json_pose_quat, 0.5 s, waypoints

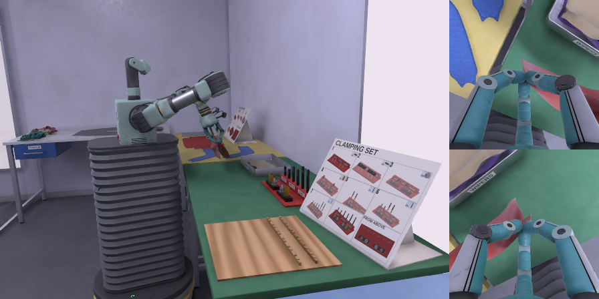R 414 -149 180, 32 -19 -93, -91 -32 -25, 0, tips 0 -12 145, 6 3 142, -5 3 142. L 461 70 182, 37 5 -93, 71 -66 25, 1, tips 0 10 145, 7 -2 144, -7 -4 144. Base. Camera -124 -1737 486, 33 92 -20, 94 -34 -3
{"right": {"position": [0.414, -0.149, 0.180], "rotation": [0.019, -0.791, 0.582, -0.188], "gripper": 0.000, "thumb": [0.000, -0.012, 0.145], "index": [0.006, 0.003, 0.142], "middle": [-0.005, 0.003, 0.142]}, "left": {"position": [0.461, 0.070, 0.182], "rotation": [0.055, 0.893, 0.408, 0.181], "gripper": 0.001, "thumb": [0.000, 0.010, 0.145], "index": [0.007, -0.002, 0.144], "middle": [-0.007, -0.004, 0.144]}, "base": [0.000, 0.000, 0.000]}

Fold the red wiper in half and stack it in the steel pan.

{"right": {"position": [0.420, -0.152, 0.186], "rotation": [0.024, -0.788, 0.582, -0.200], "thumb": [0.000, -0.002, 0.139], "index": [-0.003, -0.002, 0.137], "middle": [0.004, -0.002, 0.137]}, "left": {"position": [0.466, 0.067, 0.188], "rotation": [0.063, 0.889, 0.411, 0.192], "gripper": 0.000, "thumb": [0.000, 0.000, 0.139], "index": [-0.006, 0.003, 0.136], "middle": [0.006, 0.003, 0.136]}}
